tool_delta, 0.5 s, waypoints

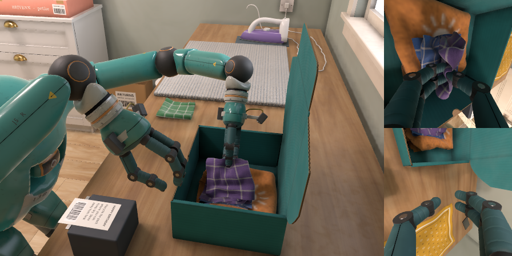R -44 391 462, 62 77 -14, 75 -64 -16, 24, tips 0 -21 145, 12 20 147, -12 20 147. L 92 519 681, -12 83 -55, -17 -56 -81, 0, tips 0 5 145, 12 -9 147, -12 -7 147. Base. Camera 1382, 0 53 85, 100 0 0

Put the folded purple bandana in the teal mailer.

R500500500500500500501t500500500i500500500m500500500 L500471508506500500500t500469480i500525487m500525486 B500500500
